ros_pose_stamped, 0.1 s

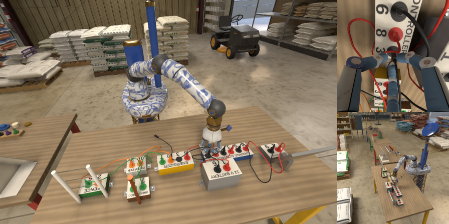R 560 350 93, 0 0 -100, 93 -36 0, 19, tips 0 -19 145, 15 8 145, -14 8 145. Base. Camera 1035 107 714, -80 8 -60, 14 99 -6
pose: {position: {x: 0.5601, y: 0.3502, z: 0.0932}, orientation: {x: 0.824, y: 0.567, z: 0.001, w: 0.003}}
gripper: {position: 0.0189}
thumb: {thumb_x: 0.0000, thumb_y: -0.0190, thumb_z: 0.1454}
index: {index_x: 0.0149, index_y: 0.0084, index_z: 0.1447}
middle: {middle_x: -0.0139, middle_y: 0.0083, middle_z: 0.1449}
base: {forward: 0.0000, left: 0.0000, turn_left: 0.000}

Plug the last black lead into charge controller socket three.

pose: {position: {x: 0.5595, y: 0.3500, z: 0.0930}, orientation: {x: 0.824, y: 0.567, z: 0.000, w: -0.001}}
gripper: {position: 0.0255}
thumb: {thumb_x: 0.0000, thumb_y: -0.0207, thumb_z: 0.1468}
index: {index_x: 0.0184, index_y: 0.0105, index_z: 0.1468}
middle: {middle_x: -0.0178, middle_y: 0.0105, middle_z: 0.1470}
base: {forward: 0.0000, left: -0.0002, turn_left: 0.000}
